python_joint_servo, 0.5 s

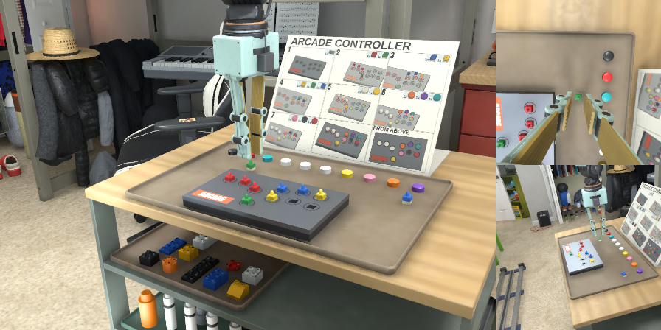R joints -19 58 83 0 39 -64, 888 289 64, 0 0 -100, 99 -13 0, 27. Torso joints 150. Camera 35 -286 418, 77 53 -36, 55 -83 -4
arm.servo_j([-0.323, 1.006, 1.451, 0.006, 0.684, -1.122])
arm.gripper.move(0.027)
torso.move(0.150)

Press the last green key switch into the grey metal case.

arm.servo_j([-0.322, 1.032, 1.448, 0.007, 0.660, -1.124])
